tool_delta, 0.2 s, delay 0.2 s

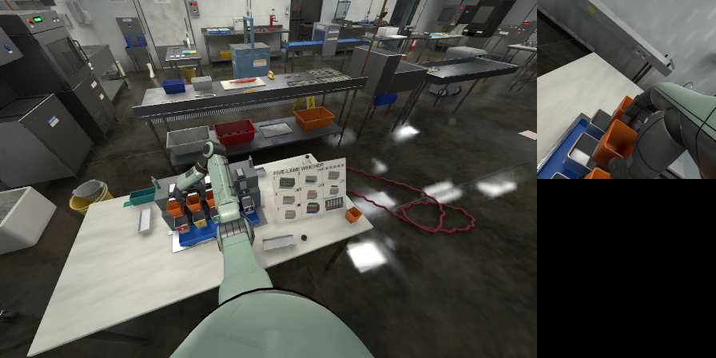R -342 646 515, -9 100 -3, -94 -10 -33, 58, tips 20 18 148, 31 95 150, 8 95 149, -13 51 67. Base. Head 3 45. Camera 881, 0 71 71, 100 0 0

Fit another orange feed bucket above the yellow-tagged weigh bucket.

R502494467500500506506t499496501i500500500m500501502r500499501 B500500500 E500500
